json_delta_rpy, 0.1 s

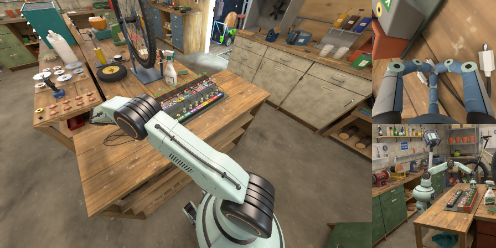R 621 111 887, 18 -58 -80, -24 76 -60, 11, tips 0 -15 132, 11 5 133, -13 6 132. Base. Camera 34 165 1510, 50 -37 -78, -60 -80 0

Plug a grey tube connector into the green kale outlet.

{"arm": {"position": {"x": 0.1, "y": 0.2, "z": 9.5}, "grip": 0.00, "index": {"index_x": -0.7, "index_y": -0.5, "index_z": -1.1}}}
